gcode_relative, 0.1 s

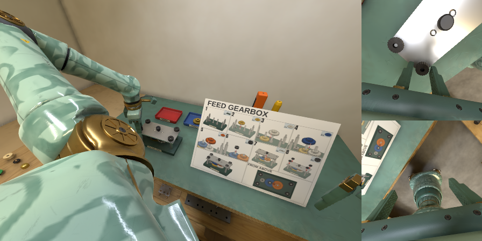R 411 -26 249, 0 0 -100, 0 -100 0, 110. L 177 585 100, -1 0 -100, -32 -95 0, 35. Base. Head 62 39. Camera 132 76 524, 37 69 -63, 88 -47 0

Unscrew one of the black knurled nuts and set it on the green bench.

T2 G91 G1 X0.0 Y0.0 Z0.0 A0.0 B0.0 C-11.7 S34.7
